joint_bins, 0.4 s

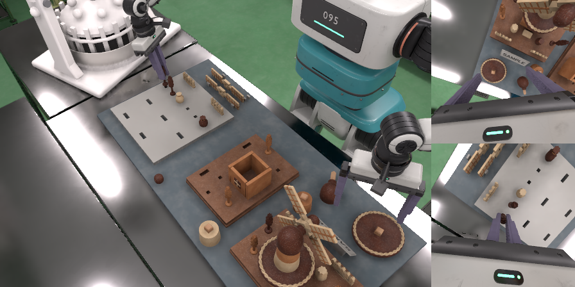R joints 98 75 -108 86 -76 83 -109, 418 -456 85, -9 18 -98, 89 46 1, 14. L joints 107 76 -99 117 -83 95 -109, 380 360 181, 0 1 -100, 50 -86 -1, 128. Torso joints 362. Base. Camera 910 545 997, -36 -53 -77, -78 62 -6

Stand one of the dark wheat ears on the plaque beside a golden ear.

142 129 140 130 129 153 135 22 128 128 128 128 128 128 128 255 128 128 128 128
